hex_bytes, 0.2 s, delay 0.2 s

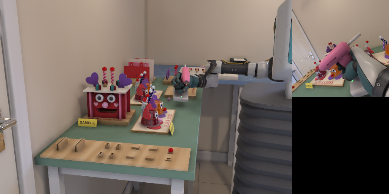R 141 324 1364, -47 26 -85, -85 -40 34, 0, tips -9 30 116, 19 29 101, 5 36 102, -9 24 73, -17 25 83. Base. Camera 434, 0 27 96, 100 0 0

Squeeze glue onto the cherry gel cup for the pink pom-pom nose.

7797C4830830849860FFF800800800800800800800800800800800800800800800800800800
